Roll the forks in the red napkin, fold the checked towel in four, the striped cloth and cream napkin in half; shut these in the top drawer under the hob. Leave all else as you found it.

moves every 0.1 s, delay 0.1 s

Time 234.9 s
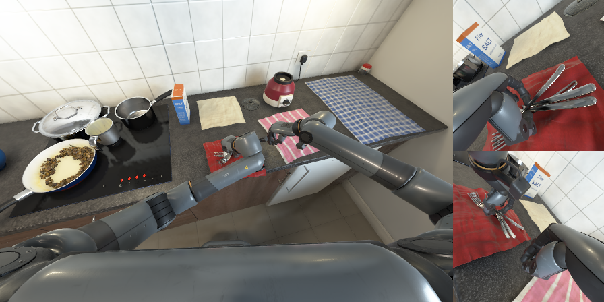C555 R553637357494600506426491567000t516543623i524553625m506552625r487551621e618579262 L506652352500600500558500418001t517466607i525441609m506455563r486457556e450611275 E498555

L500496500
hold
hold
hold
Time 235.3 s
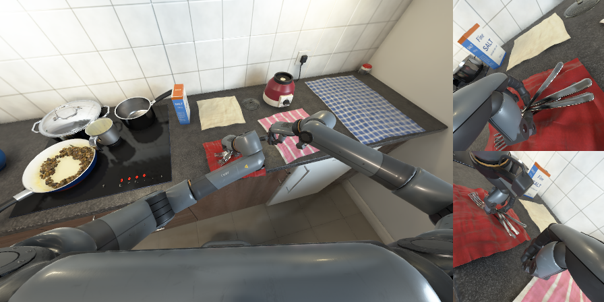C555 R553636357494600506426491567000t516543623i524553625m506552625r487551621e618579262 L506651352500600500558500418001t517466607i525441609m506455563r486457556e450611276 E498555

hold
hold
hold
hold
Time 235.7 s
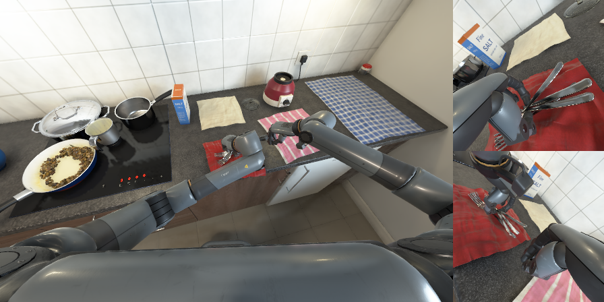C555 R553636357494600506426491567000t516543623i524553625m506552625r487551621e618579262 L506651352500600500558500418001t517466607i525441609m506455563r486457556e450611276 E498555

hold
hold
hold
hold
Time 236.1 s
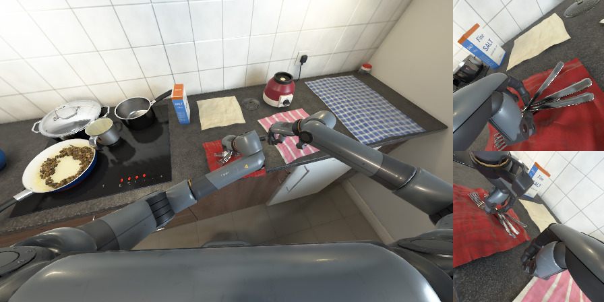C555 R553636357494600506426491567000t516543623i524553625m506552625r487551621e618579262 L506651352500600500558500418001t517466607i525441609m506455563r486457556e450611276 E498555

hold
hold
hold
hold
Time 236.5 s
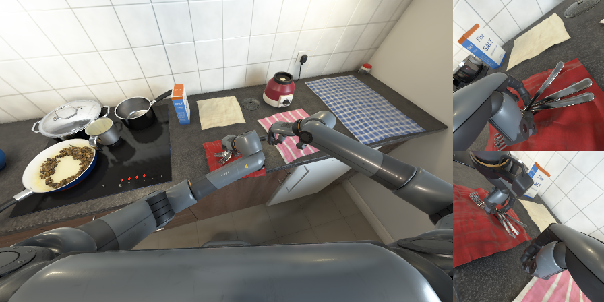C555 R553636357494600506426491567000t516543623i524553625m506552625r487551621e618579262 L506651352500600500558500418001t517466607i525441609m506455563r486457556e450611276 E498555

hold
hold
hold
hold
